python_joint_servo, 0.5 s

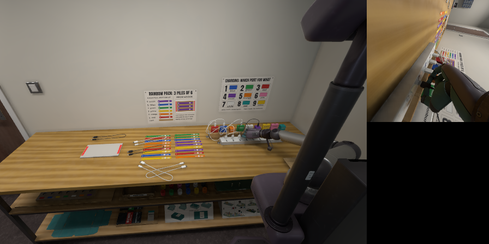R joints 58 99 73 87 -36 16 -141, 687 14 59, 87 10 -49, -12 99 -2, 5, tips 19 32 107, 18 60 108, 6 46 62, -10 43 56, -22 42 50. Torso joints 722. Base. Camera -391 468 823, 85 2 -52, 2 -100 0
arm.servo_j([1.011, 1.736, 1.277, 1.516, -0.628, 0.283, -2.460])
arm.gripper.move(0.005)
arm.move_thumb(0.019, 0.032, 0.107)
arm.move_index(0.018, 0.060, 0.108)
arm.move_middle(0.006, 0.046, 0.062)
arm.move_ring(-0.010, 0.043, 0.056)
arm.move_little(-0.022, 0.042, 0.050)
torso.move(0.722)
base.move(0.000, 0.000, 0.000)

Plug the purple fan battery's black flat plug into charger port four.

arm.servo_j([1.010, 1.743, 1.277, 1.510, -0.630, 0.285, -2.464])
arm.gripper.move(0.000)
arm.move_thumb(0.020, 0.047, 0.099)
arm.move_index(0.022, 0.044, 0.099)
arm.move_middle(0.006, 0.045, 0.063)
arm.move_ring(-0.010, 0.043, 0.055)
arm.move_little(-0.021, 0.042, 0.051)
